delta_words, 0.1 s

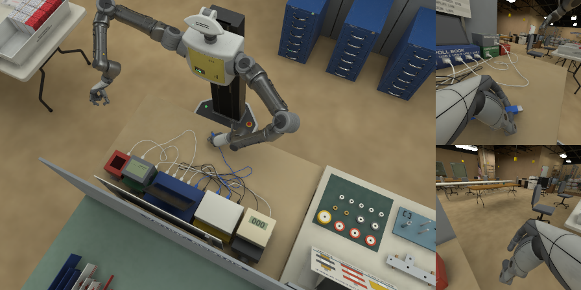R -746 1616 1031, 2 85 -53, -100 0 -5, 10, tips 17 32 122, 18 70 123, 7 47 80, -11 43 71. L -118 1821 920, -30 77 57, 88 0 47, 1, tips 18 -38 122, 19 -63 123, 7 -47 75, -11 -44 66. Base. Camera 1838, -5 90 43, 100 5 0

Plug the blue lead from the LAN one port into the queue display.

R away 1 tipaway 0 close 1t500500500i500500500m500500500r500500499 L left 1 up 33 near 21 ccw 9 close 1t502477490i504521487m500500497r500499497 B500500500
